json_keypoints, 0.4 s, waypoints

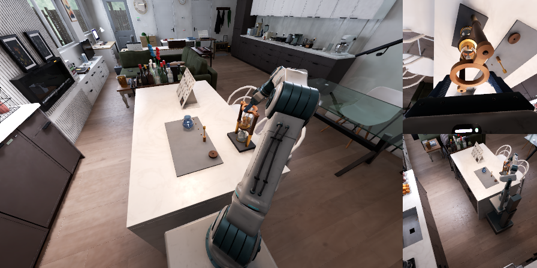R 568 -377 294, 40 19 -90, -43 90 0, 90. Base. Head -19 42. Camera 2 123 714, 70 -24 -67, -32 -95 0
{"arm": {"points": [520.2, -400.3, 401.9, 591.6, -426.8, 294.1, 544.4, -327.4, 294.5]}, "base": [0.0, 0.0, 0.000], "head": [-0.329, 0.740]}

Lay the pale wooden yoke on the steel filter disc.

{"arm": {"points": [519.8, -400.3, 398.7, 595.0, -434.6, 291.0, 540.5, -319.8, 291.4]}}
